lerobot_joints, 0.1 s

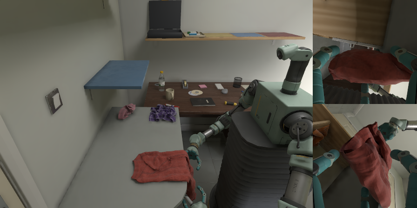R joints 15 24 -40 81 -66 44 45, 465 5 666, 34 93 -8, -30 20 93, 110, tips 0 -63 147, 55 32 147, -55 31 147. L joints 32 47 -72 66 -19 64 -113, 477 186 663, 33 -94 -9, 62 15 77, 110, tips 0 63 147, 55 -31 147, -54 -31 147. Torso joints 269. Base. Camera 600 808 1543, 6 -88 -48, -100 -5 -2
{"right_j1.pos": 14.6, "right_j2.pos": 23.9, "right_j3.pos": -40.5, "right_j4.pos": 81.0, "right_j5.pos": -66.0, "right_j6.pos": 43.8, "right_j7.pos": 44.9, "right_grip.pos": 78, "right_thumb_x.pos": 0.0, "right_thumb_y.pos": -63.5, "right_thumb_z.pos": 146.8, "right_index_x.pos": 54.8, "right_index_y.pos": 31.6, "right_index_z.pos": 146.7, "right_middle_x.pos": -54.5, "right_middle_y.pos": 31.3, "right_middle_z.pos": 146.9, "left_j1.pos": 32.4, "left_j2.pos": 46.8, "left_j3.pos": -72.3, "left_j4.pos": 66.3, "left_j5.pos": -19.2, "left_j6.pos": 63.6, "left_j7.pos": -113.1, "left_grip.pos": 77, "left_thumb_x.pos": 0.0, "left_thumb_y.pos": 63.2, "left_thumb_z.pos": 146.7, "left_index_x.pos": 54.7, "left_index_y.pos": -31.4, "left_index_z.pos": 147.1, "left_middle_x.pos": -54.3, "left_middle_y.pos": -31.2, "left_middle_z.pos": 147.1, "t1.pos": 269.1, "forward.pos": 0.0, "left.pos": 0.0, "turn_left.pos": 0.0}

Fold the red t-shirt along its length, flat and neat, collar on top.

{"right_j1.pos": 15.0, "right_j2.pos": 22.5, "right_j3.pos": -41.4, "right_j4.pos": 80.8, "right_j5.pos": -66.7, "right_j6.pos": 42.2, "right_j7.pos": 46.0, "right_grip.pos": 78, "right_thumb_x.pos": 0.0, "right_thumb_y.pos": -63.9, "right_thumb_z.pos": 146.6, "right_index_x.pos": 55.1, "right_index_y.pos": 31.8, "right_index_z.pos": 146.7, "right_middle_x.pos": -54.9, "right_middle_y.pos": 31.4, "right_middle_z.pos": 146.9, "left_j1.pos": 32.9, "left_j2.pos": 46.1, "left_j3.pos": -73.7, "left_j4.pos": 67.8, "left_j5.pos": -17.2, "left_j6.pos": 60.7, "left_j7.pos": -113.1, "left_grip.pos": 78, "left_thumb_x.pos": 0.0, "left_thumb_y.pos": 63.3, "left_thumb_z.pos": 146.7, "left_index_x.pos": 55.3, "left_index_y.pos": -31.8, "left_index_z.pos": 147.2, "left_middle_x.pos": -54.7, "left_middle_y.pos": -31.4, "left_middle_z.pos": 147.0, "t1.pos": 269.4, "forward.pos": 0.0, "left.pos": 0.0, "turn_left.pos": 0.0}
